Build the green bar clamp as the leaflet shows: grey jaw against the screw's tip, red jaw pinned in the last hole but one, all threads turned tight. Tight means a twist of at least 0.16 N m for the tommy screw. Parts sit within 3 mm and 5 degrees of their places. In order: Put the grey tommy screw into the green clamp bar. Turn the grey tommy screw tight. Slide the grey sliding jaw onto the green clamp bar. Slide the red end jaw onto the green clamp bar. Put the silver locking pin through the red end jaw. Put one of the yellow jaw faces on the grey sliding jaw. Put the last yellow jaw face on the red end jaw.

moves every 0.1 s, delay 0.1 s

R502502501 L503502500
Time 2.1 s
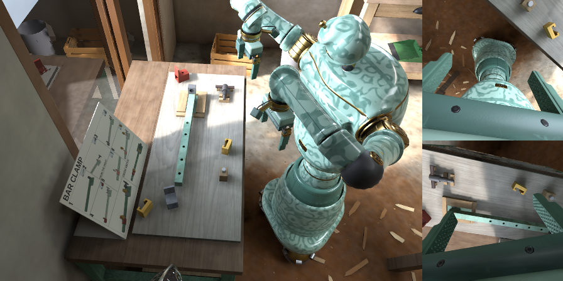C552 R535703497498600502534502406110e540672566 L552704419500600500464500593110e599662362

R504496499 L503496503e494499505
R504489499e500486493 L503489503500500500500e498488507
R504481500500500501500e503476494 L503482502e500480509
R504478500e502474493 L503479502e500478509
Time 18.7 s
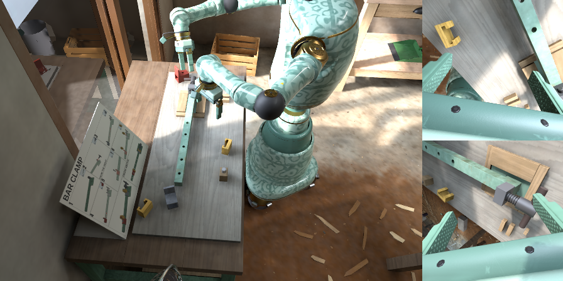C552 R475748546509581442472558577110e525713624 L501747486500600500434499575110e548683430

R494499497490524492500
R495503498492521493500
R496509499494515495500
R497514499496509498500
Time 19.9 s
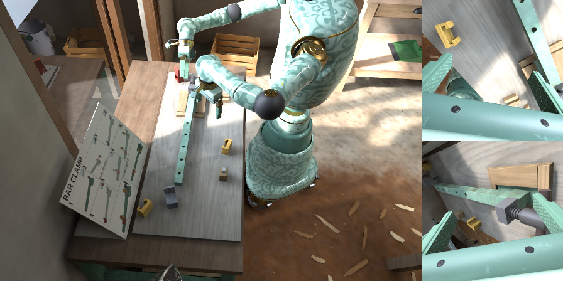C552 R473758545495572431504569572109e531727629 L501747486500600500434499575110e548683430

hold
R504517497
R509533494499501500500
R515531494
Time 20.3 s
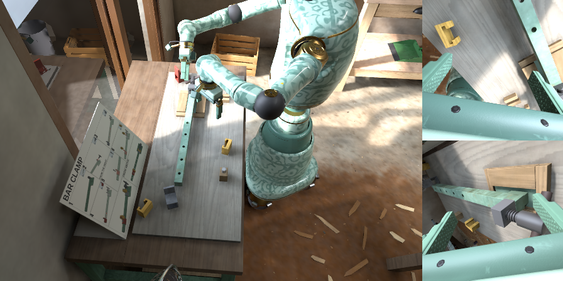C552 R475767544494572431504570572109e533731628 L501747486500600500434500575110e548683430

R519519497
R523509498
R525502498e511513510
R524493498e509508510
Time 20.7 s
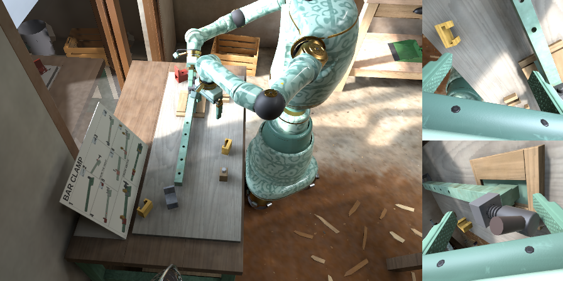C552 R485770543494572431504570572110e538737632 L501747486500600500434500575110e548683430

R521487498e505503509
R516481497500500499500
R510477498
R503475498
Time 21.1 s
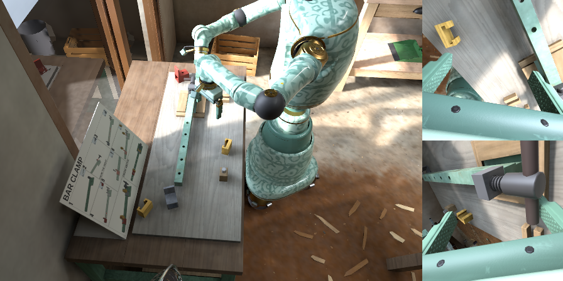C552 R490763542494572431504569572110e538736635 L501747486500600500434500575110e548683430

R496475499
R488478499
R482483500
R477490501
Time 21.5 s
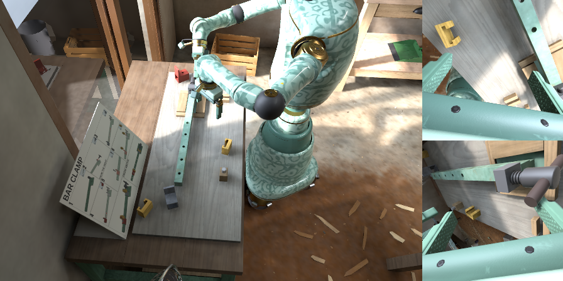C552 R486755542494572431505570572110e534731634 L501747486500600500434499575110e548683430

R475497502
R477505502
R479512502
R484518501
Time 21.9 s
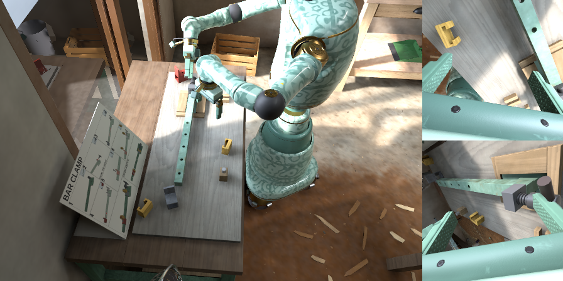C552 R476756542495572430505570571109e531728628 L501747486500600500434499575110e548683430

R490522501
R499525501
R505525500
R513521500
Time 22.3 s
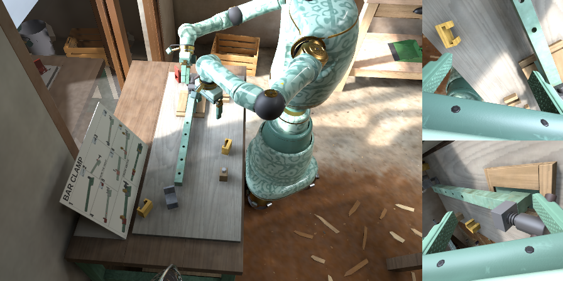C552 R474766542494572431505570572109e533731626 L501747486500600500434499575110e548683430

R519516499
R523509498
R525502498
R525494498
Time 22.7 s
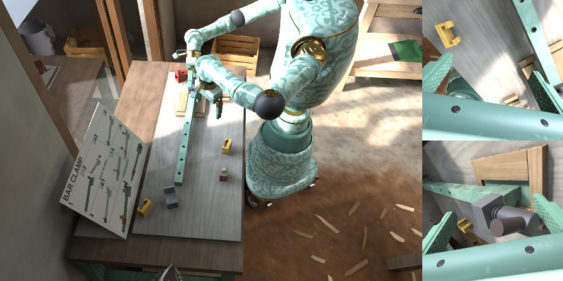C552 R483770542494572431504569572110e537736631 L501747486500600500434499575110e548683430

R522487497
R517481497e502501506
R511477498
R503475498
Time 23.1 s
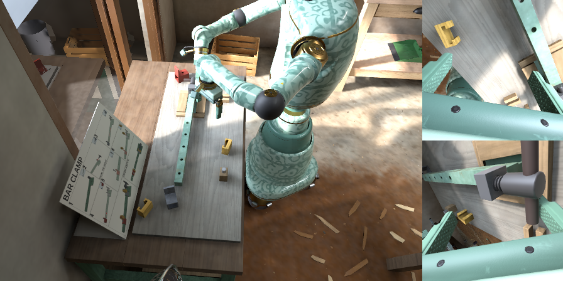C552 R490762541494572431504569572110e538736634 L501747486500600500434500575110e548683430

R495475499
R488478499
R482483500
R478490501
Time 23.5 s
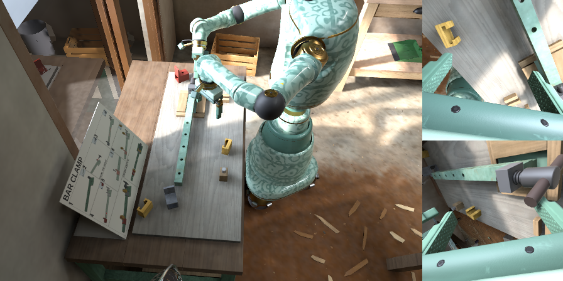C552 R485755541494572431505570572110e534731633 L501747486500600500434499575110e548683430

R476497501
R476505502
R479512502
R484518502
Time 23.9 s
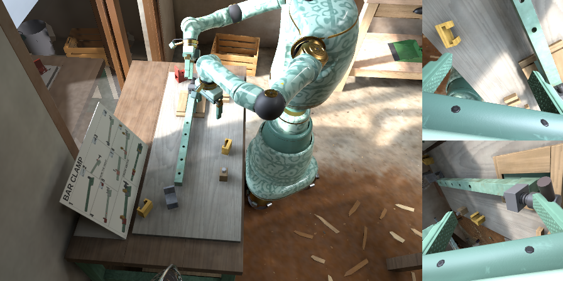C552 R476756541495572430505570571109e531728627 L501747486500600500434499575110e548683430

R490522501
R498525501
R505525500
R513521500
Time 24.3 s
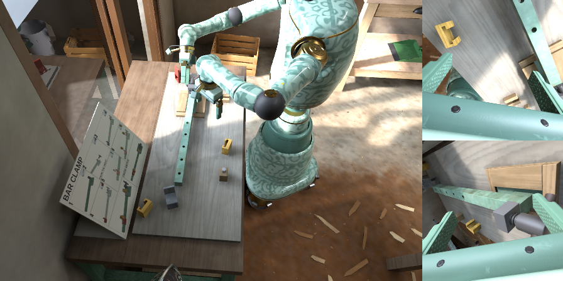C552 R474766541495572431505570572109e533731625 L501747486500600500434499575110e548683430

R519516499
R524509498
R525502498
R524494498
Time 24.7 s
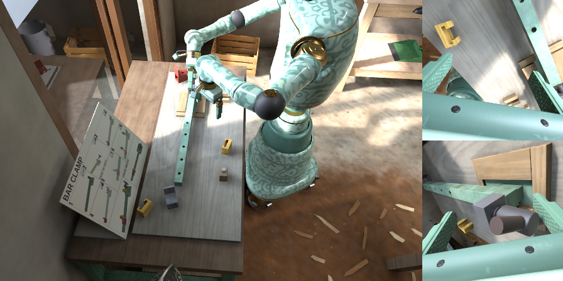C552 R484770541494572431504569572110e537736630 L501747486500600500434499575110e548683430

R522487497
R517481497
R511477498
R503474498
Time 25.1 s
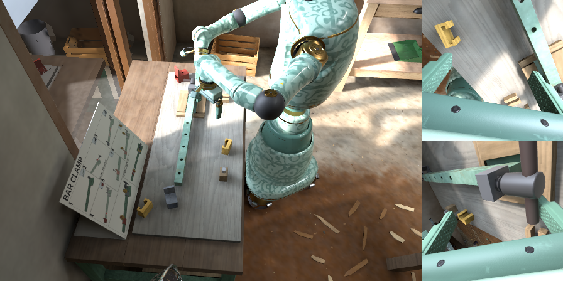C552 R490764540494572431504569572110e537736634 L501747486500600500434500575110e548683430

R495474499e493490496
R488478499
R482483500
R478491501
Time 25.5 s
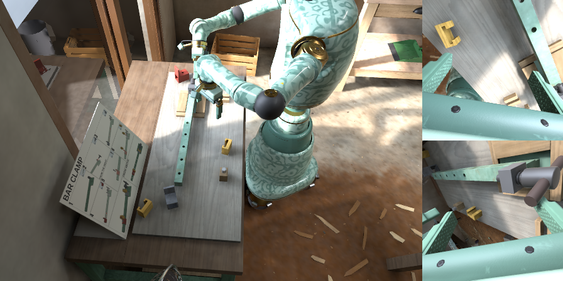C552 R485755540494572431505570572110e534731631 L501747486500600500434499575110e548683430

R476497501
R477505501
R479512502
R485518502
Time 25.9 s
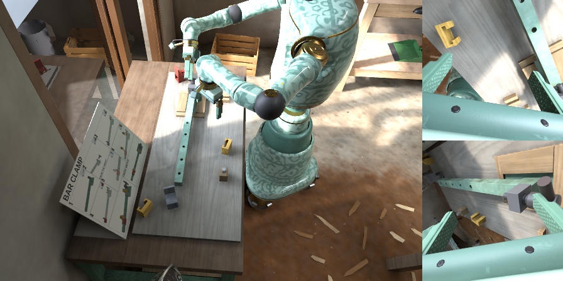C552 R476756540495572430505570571109e531728626 L501747486500600500434499575110e548683430

R491520501
R496515501
hold
hold
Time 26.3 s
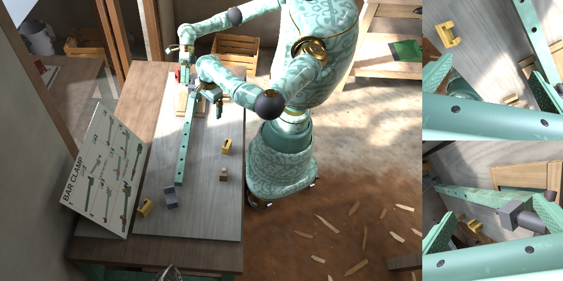C552 R473762540494572430505570572109e532729624 L501747486500600500434499575110e548683430

hold
R503510501
R506520500
R512522500
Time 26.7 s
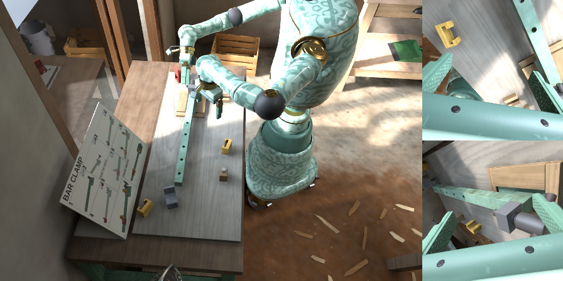C552 R475767540494572431505570572109e533731624 L501747486500600500434499575110e548683430

R518515499
R523508498
R525502497
R524494497
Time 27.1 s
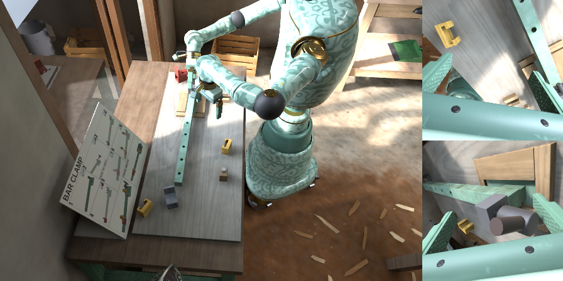C552 R483771539494572431504569572110e537736629 L501747486500600500434499575110e548683430

R522487497
R517481498
R511477498
R503475499
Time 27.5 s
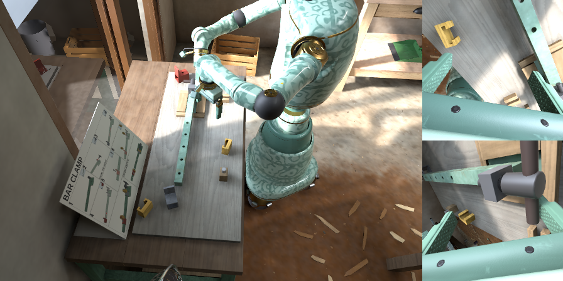C552 R490764539494572431504569572110e537736632 L501747486500600500434500575110e548683430

R495475499
R488478499
R482483500
R477490501
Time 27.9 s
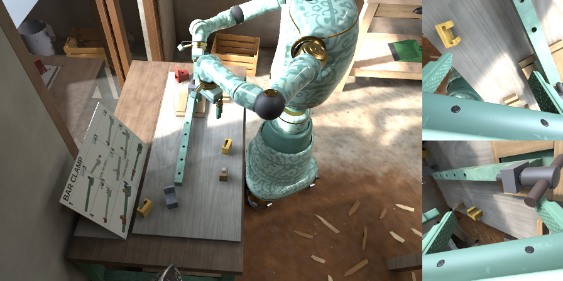C552 R485755538494572431505570572110e533730631 L501747486500600500434499575110e548683430

R476497501
R477505502
R479512502
R484519502
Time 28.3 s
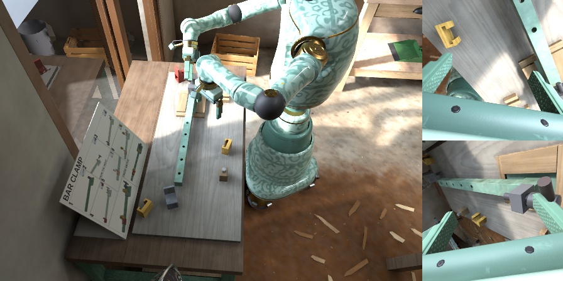C552 R476756538495572430505570571109e531727625 L501747486500600500434499575110e548683430

R490523501
R498525501
R506524500
R513521500e511518503
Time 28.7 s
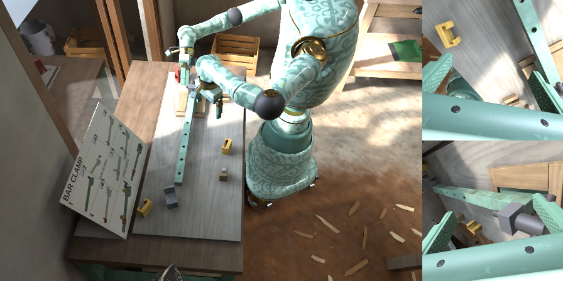C552 R475767539494572431504569572109e532730623 L501747486500600500434500575110e548683430

R519515499
R523508498
R525502497
R524494497
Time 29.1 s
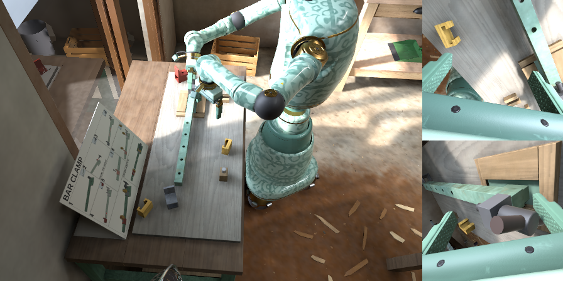C552 R484770538494572431504569572110e537737627 L501747486500600500434500575110e548683430

R522487497
R517481497
R511477498
R503475499
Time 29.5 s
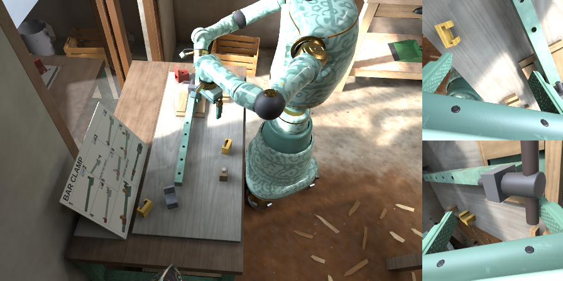C552 R490763537494572431504569572110e537736631 L501747486500600500434500575110e548683430

R495475499
R488478500
R482483500
R478491501
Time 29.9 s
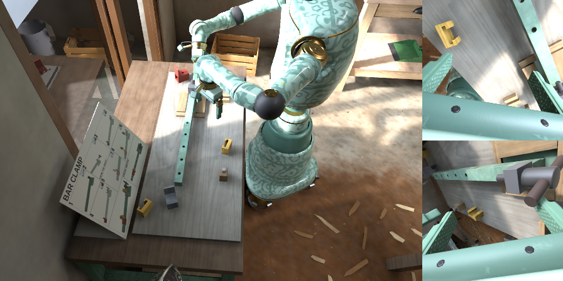C552 R485755537494572431505570572110e533731629 L501747486500600500434499575110e548683430

R477497501
R481501501
R487505502
R490505502
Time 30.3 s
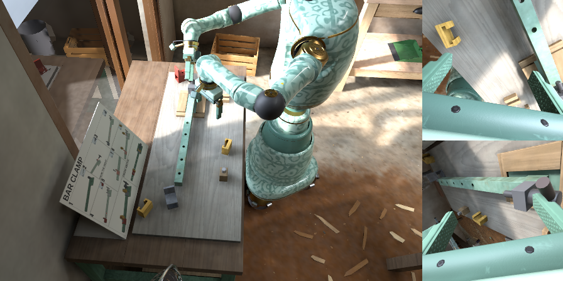C552 R478754537495572430505570571109e531727625 L501746486500600500434499575110e548683430

R492506502
R493506502
R494506503
hold
